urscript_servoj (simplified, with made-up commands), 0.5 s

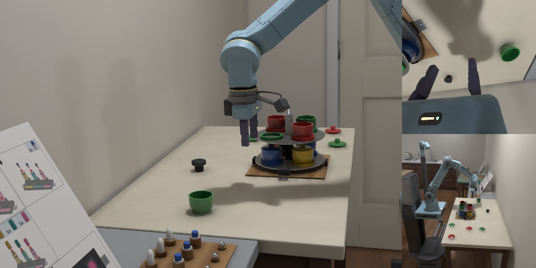R joints 3 24 15 106 -24 61 4, 522 73 992, -1 -1 -100, 6 100 -1, 62. Torso joints 488. Base. Camera 265 1160 1287, 31 -92 -24, -95 -30 -6
servoj([0.0442, 0.4105, 0.2674, 1.8518, -0.4275, 1.0612, 0.0685])
rq_move(36)
set_torso([0.488])
set_base([0.000, 0.000, 0.0000])

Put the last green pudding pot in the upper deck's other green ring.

servoj([-0.1098, 0.6211, 0.3223, 1.6079, -0.5307, 1.1209, -0.0364])
set_base([0.000, 0.000, 0.0001])
